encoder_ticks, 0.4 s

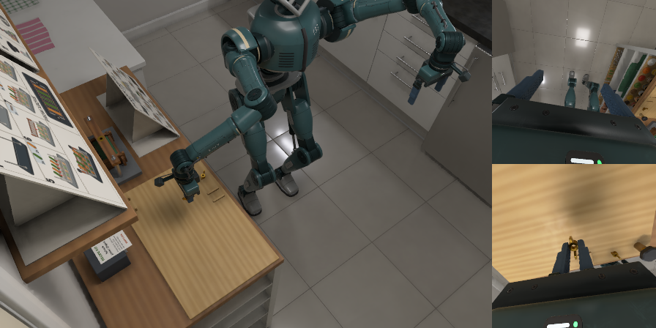R joints 103 12 112 89 76 67 -6, 338 -589 118, 0 0 -100, -100 -3 0, 16. L joints 129 26 -119 65 124 -97 32, 540 209 391, 0 0 -100, 0 -100 0, 110. Torso joints 406. Base. Camera 1116 -825 1403, -50 30 -81, 51 86 1
3215,2182,3317,3055,2910,2808,1975,16,3511,2349,699,2785,3464,945,2409,110,406,0,0,2048

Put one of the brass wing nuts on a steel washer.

3286,2321,3231,3070,2861,2833,1694,0,3511,2349,699,2785,3464,945,2408,110,406,0,0,2048
